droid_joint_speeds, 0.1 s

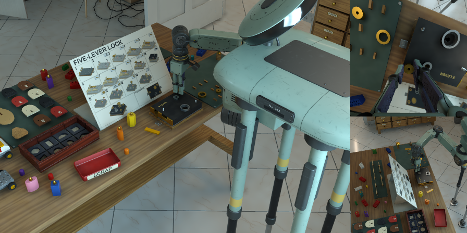R joints 74 97 -75 122 -76 99 -149, 612 -88 870, 0 0 -100, -32 95 0, 23. Torso joints 582. Base. Camera -488 1015 1960, 56 -54 -63, -70 -71 0

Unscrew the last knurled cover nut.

[0.00, 0.00, 0.00, 0.00, 0.00, 0.00, 0.00, 0.88, 0.000, 0.000, 0.000, 0.00]
